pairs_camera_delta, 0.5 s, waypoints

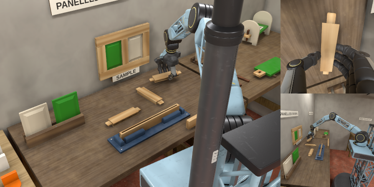R 167 -118 1799, -3 68 73, -40 -68 62, 38, tips 0 -30 174, 30 32 177, 0 31 177, -30 30 177. Base. Camera 1814, -1 -83 -56

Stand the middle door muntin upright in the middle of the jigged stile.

position x=-74 y=+2 z=-53 rotation rx=+18.3 ry=+10.0 rz=+26.5 grip=-15 thumb thumb_x=+0 thumb_y=+20 thumb_z=-6 index index_x=+0 index_y=-12 index_z=-3 middle middle_x=+0 middle_y=-12 middle_z=-3 ring ring_x=+0 ring_y=-12 ring_z=-3 | base forward=+0 left=+0 turn_left=+0.0
